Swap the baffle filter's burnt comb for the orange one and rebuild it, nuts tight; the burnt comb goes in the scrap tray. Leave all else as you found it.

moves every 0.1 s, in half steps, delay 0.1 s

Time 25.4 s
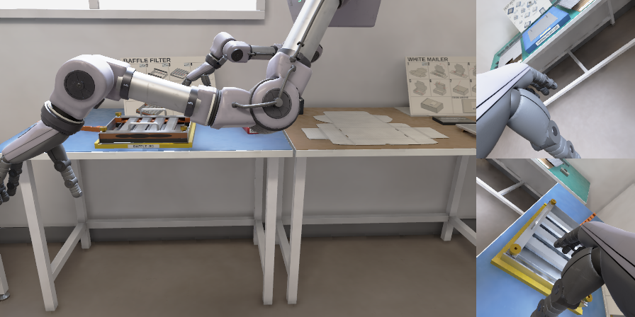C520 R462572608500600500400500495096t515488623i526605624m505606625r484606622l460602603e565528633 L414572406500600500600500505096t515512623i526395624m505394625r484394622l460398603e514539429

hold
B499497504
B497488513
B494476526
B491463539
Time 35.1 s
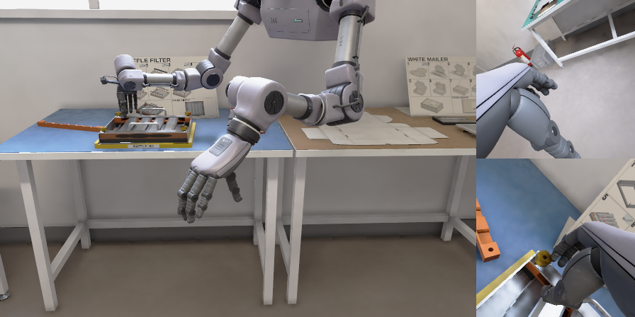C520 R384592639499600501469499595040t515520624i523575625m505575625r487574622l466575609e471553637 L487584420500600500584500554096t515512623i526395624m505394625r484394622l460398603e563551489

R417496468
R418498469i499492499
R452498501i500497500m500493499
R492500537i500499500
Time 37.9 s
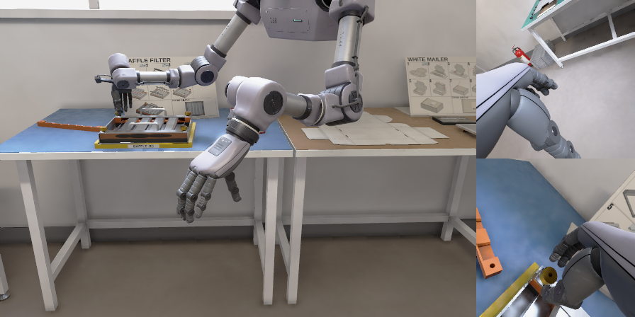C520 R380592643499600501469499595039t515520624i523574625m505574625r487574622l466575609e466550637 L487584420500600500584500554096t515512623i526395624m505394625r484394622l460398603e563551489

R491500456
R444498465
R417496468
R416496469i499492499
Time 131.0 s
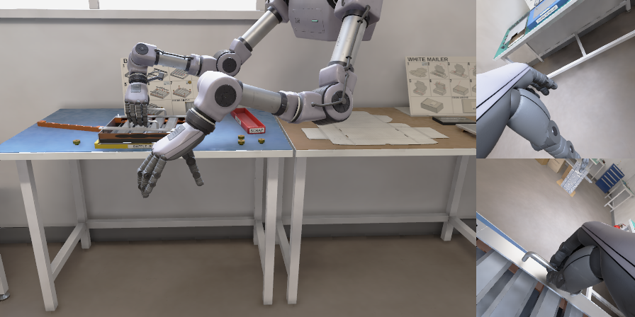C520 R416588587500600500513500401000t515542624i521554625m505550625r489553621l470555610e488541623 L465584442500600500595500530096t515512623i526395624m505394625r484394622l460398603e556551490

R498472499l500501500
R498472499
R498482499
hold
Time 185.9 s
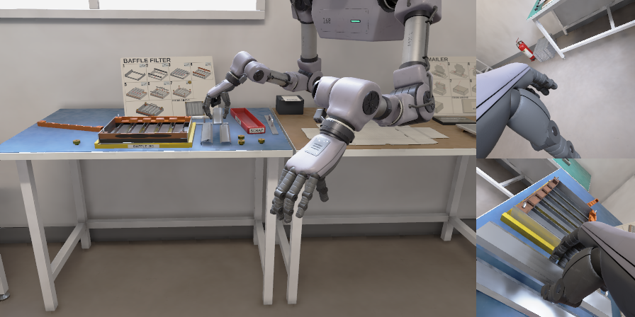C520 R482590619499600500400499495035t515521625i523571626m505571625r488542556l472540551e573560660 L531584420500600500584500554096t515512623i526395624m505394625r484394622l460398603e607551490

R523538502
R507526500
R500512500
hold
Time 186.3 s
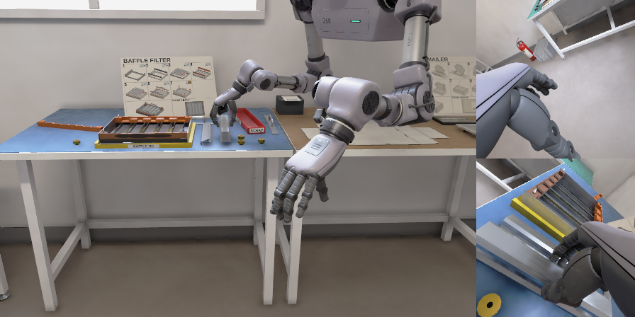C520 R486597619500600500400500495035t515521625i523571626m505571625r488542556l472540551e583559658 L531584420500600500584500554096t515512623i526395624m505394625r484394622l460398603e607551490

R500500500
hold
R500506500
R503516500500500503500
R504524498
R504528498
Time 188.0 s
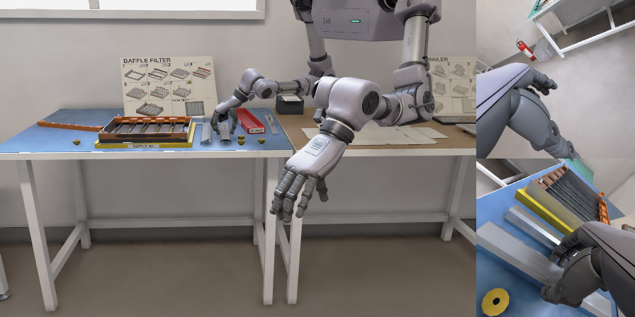C520 R487605619498600499400498495039t514519625i523572626m505573625r488542556l472540551e586559656 L531584420500600500584500554096t515512623i526395624m505394625r484394622l460398603e607551490

Ri500502500m500502500
Rt500495500i500505500m500505500r500500501
Ri501506500m500505500r500498505l500499504
Rt501498500i500504500r500499505l501497505
Ri500501499r500499505l501498506
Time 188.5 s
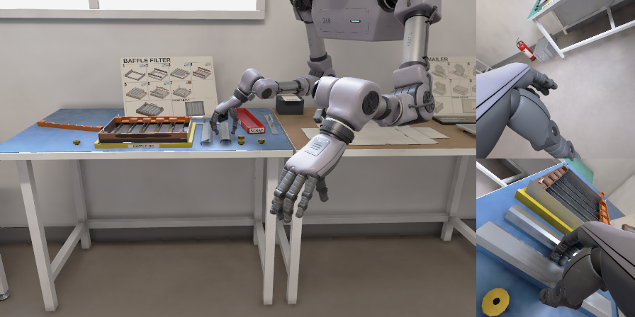C520 R487605619498600499400498495048t514515625i523578626m505577625r488541559l472539553e586559656 L531584420500600500584500554096t515512623i526395624m505394625r484394622l460398603e607551490

Rr500499505l500499505
Rr500499505
R500496500l500500502
R500488500
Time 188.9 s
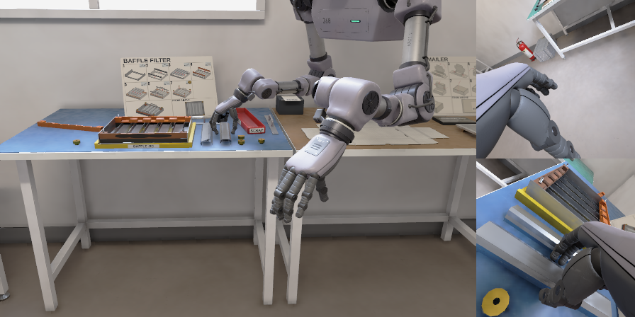C520 R487605619498600499400498495048t515515625i523578625m505578625r489540565l473538559e586559656 L531584420500600500584500554096t515512623i526395624m505394625r484394622l460398603e607551490

R499480502
R499470502
R500468500
R500472500
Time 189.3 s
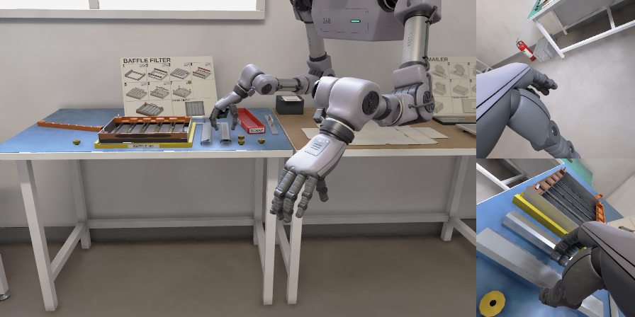C520 R487600619498600499400498495048t515515625i523578625m505578625r489540566l473538559e585559657 L531584420500600500584500554096t515512623i526395624m505394625r484394622l460398603e607551490

R500482500
R500492500
hold
hold
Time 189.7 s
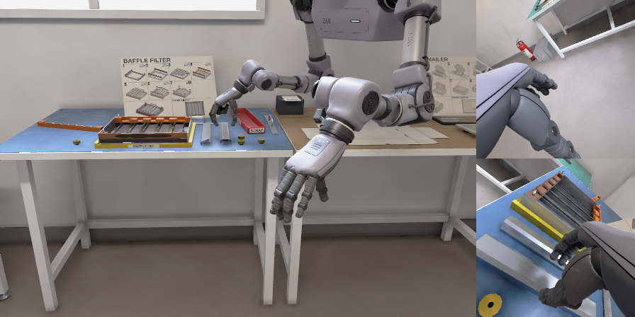C520 R487597619498600499400498495048t515515625i523578625m505578625r489540566l473538559e585559657 L531584420500600500584500554096t515512623i526395624m505394625r484394622l460398603e607551490

Ri500502501
Rt500494501i501508502m500504501r500499505l500500501
Rt500484500i501516501m500514501r500501525l501497514
Rt500477499i502523499m500522500r499527550l499510539
Rt500479498m500523499r496554550l492543547
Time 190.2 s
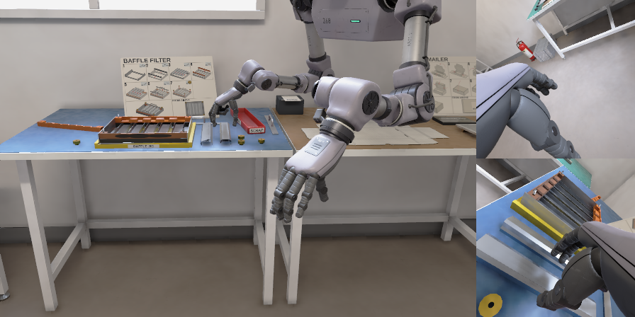C520 R487597619498600499400498495069t515505625i524590627m505587627r489538582l474535568e585559657 L531584420500600500584500554096t515512623i526395624m505394625r484394622l460398603e607551490

Ri501511498r495563528l487564528
Rr497537506l490550506
Rr498519498l495524495
Rt500499500l498509496
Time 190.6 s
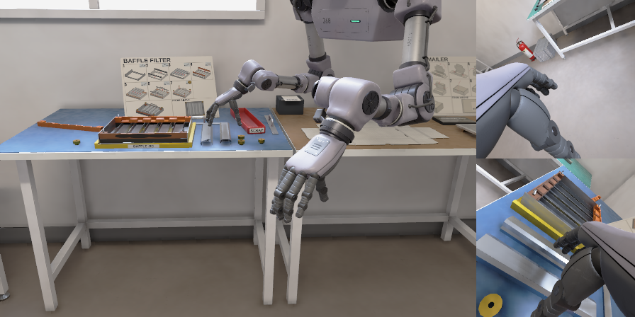C520 R487597619498600499400498495096t515489623i526605624m505606626r484600623l462596606e585559657 L531584420500600500584500554096t515512623i526395624m505394625r484394622l460398603e607551490

R500498500t500505501i500496501m500499500r500501499l500499500
R497488498500496500500t500509501i499492501m500496500r501494500l501496502
R491476496500488500500t500512501i499489501m500492500r501491500l502492503
R472470487500478500500t500512501i499489501m500490500r501490500l502493503
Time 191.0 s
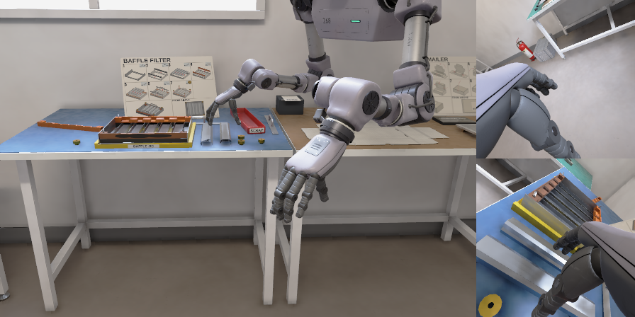C520 R486595619498600499400498493093t515494624i525599625m505603625r484601622l462595607e584559657 L531584420500600500584500554096t515512623i526395624m505394625r484394622l460398603e607551490

R453472480500470500500i499490500m500489500r501489500l502492502
R442480474500464500500i499489500m500490500r501489500l502491501
R442490474500462500500t500501498i499490500m500489500r501489500l502490500
R446498475500464500500t500504499i499490500m500489500r501490500l502491500
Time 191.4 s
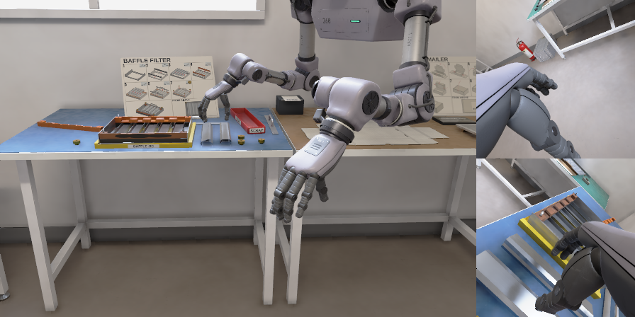C520 R477590614498600499404498471068t515504625i524585626m505590625r486587622l464583609e571559664 L531584420500600500584500554096t515512623i526395624m505394625r484394622l460398603e607551490

R448500473500464500500t500508500i499490500m500489500r501490500l501495500
R448500473500464500500t500510500i500495500m500489500r501490500l501495500
R448498476500466500500t500511500i500495500m500495500r500495500l501495500
R448498476500464500500t500510500i500496500m500495500r500496500
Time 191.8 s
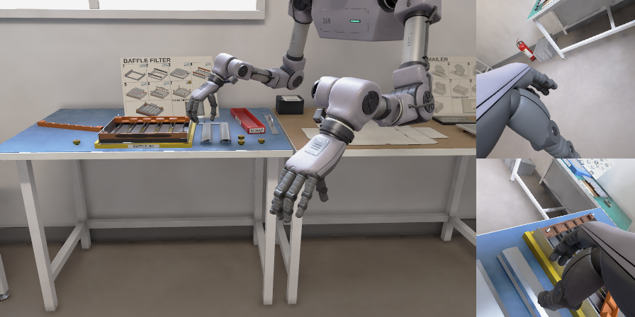C520 R466590609499600500415499447048t515513625i523575626m505576626r487574622l466575609e555558667 L531584420500600500584500554096t515512623i526395624m505394625r484394622l460398603e607551490

R451500476498464499500t500501500m500498500
R451500476498464499500t500504499i500495499m500495499
R450500477500466500500t500502500i500499500m500498500
R450500477500464500500i500499500
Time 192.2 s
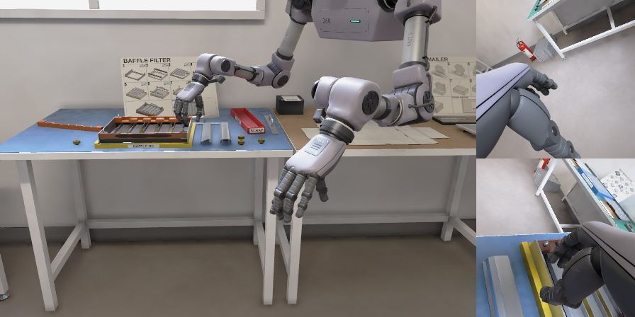C520 R455590604500600499432499427036t515519624i523570625m505572625r487572622l467572609e540556666 L531584420500600500584500554096t515512623i526395624m505394625r484394622l460398603e607551490

R451498476500464500500t500506499i500498500m500499500
R452498477500466500500t500502500i500501500m500499500
R451500476500464500500
R449500474500464500500
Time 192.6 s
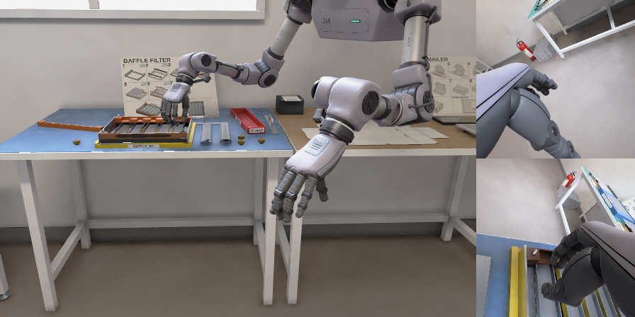C520 R445590599500600500454500411032t515524624i523570625m505571625r487572622l467572609e527555658 L531584421500600500584500554096t515512623i526395624m505394625r484394622l460398603e607551490

R446498475500464500500t500499500m500501500
R445498474500464500500
R443500472500464500500
R442500471500464503500
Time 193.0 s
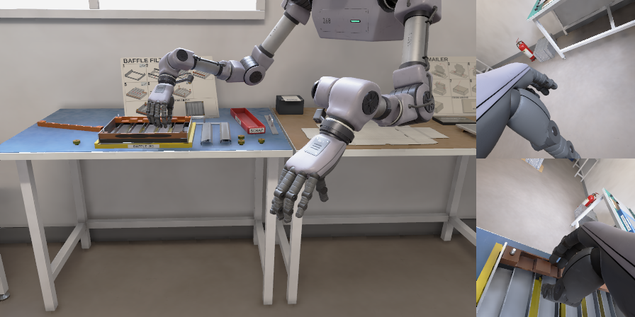C520 R433590594501600499479500402034t515522624i523571625m505572625r487572622l467572609e513550646 L531584421500600500584500554096t515512623i526395624m505394625r484394622l460398603e607551490

R440498470500466503500
R449498474502472501500
R462500481502478501500
R479500492502488501500
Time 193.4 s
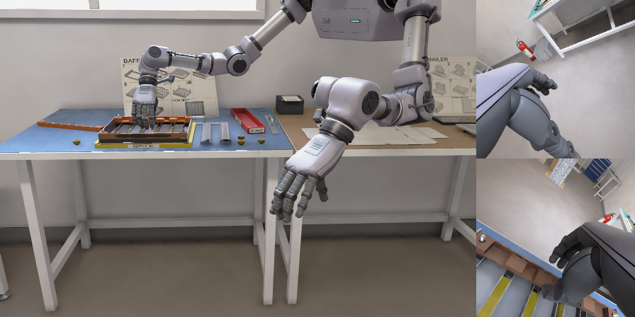C520 R422590588500600500502500400034t515522624i523571625m505572625r487572622l467572609e498539630 L531584420500600500584500554096t515512623i526395624m505394625r484394622l460398603e607551490

R492500497
R500502500500500500500
hold
hold
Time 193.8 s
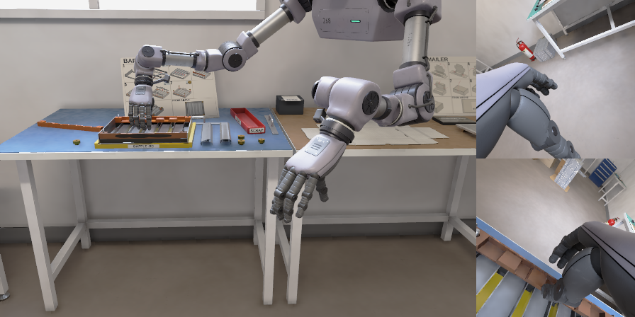C520 R420590587500600500506500400034t515522624i523571625m505572625r487572622l467572609e494534626 L531584420500600500584500554096t515512623i526395624m505394625r484394622l460398603e607551490

R502510501
R502524501
R502532501
R500530500
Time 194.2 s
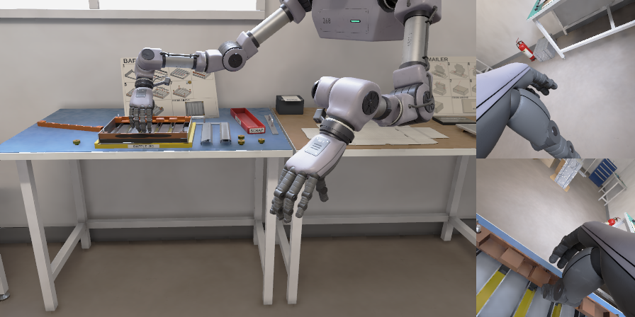C520 R420593587500600500506500400034t515522624i523571625m505572625r487572622l467572609e494534625 L531584420500600500584500554096t515512623i526395624m505394625r484394622l460398603e607551490

R500526500
R500520500
R500512500
hold
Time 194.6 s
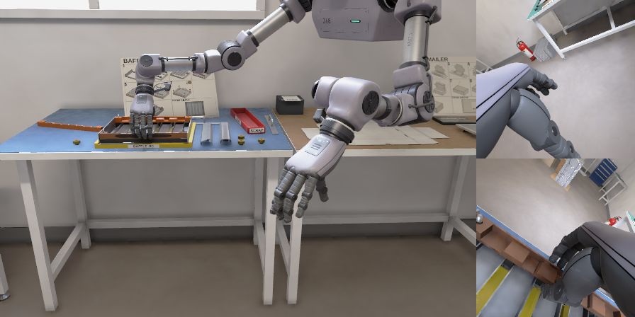C520 R420598587500600500506500400034t515522624i523571625m505572625r487572622l467572609e493533624 L531584420500600500584500554096t515512623i526395624m505394625r484394622l460398603e607551490

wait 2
Rt500503500i500496500m500496500r500496500l501497500
Rt500505500i499495500m500495500r501494500l501495500
Ri499495500m500495500r501494500
Rt500504500i499494500m500495500r501494500l501495500
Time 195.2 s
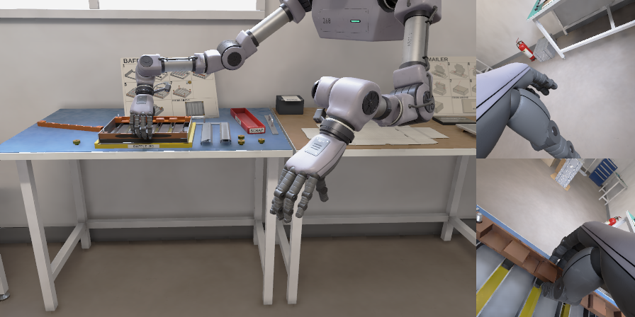C520 R420598587500600500506500400027t515526624i522567626m505568625r487568622l467569609e493533623 L531584420500600500584500554096t515512623i526395624m505394625r484394622l460398603e607551490

Rt500504500i499494500m500495500r501494500l501495500
Rt500499500i499494500m500495500r501494500l501495500
Ri500499500m500495500r500499499l501495500
Rt501510497i500495498m500499499r500497499l501495500
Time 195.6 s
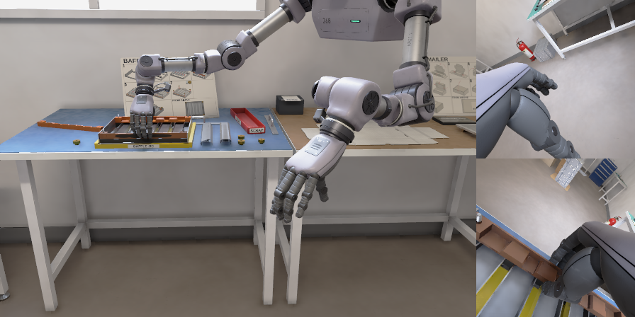C520 R420598587500600500506500400022t515526625i522562626m505563626r488562622l469563609e493533623 L531584420500600500584500554096t515512623i526395624m505394625r484394622l460398603e607551490

Rt502522494i499491497m500498498r500497499
Rt503529490i499487495m500496497r500497499
R500498500502500501500t503526491m500494497r500496499
R500492500500500503500t503526491i499486495m500493498l500498500
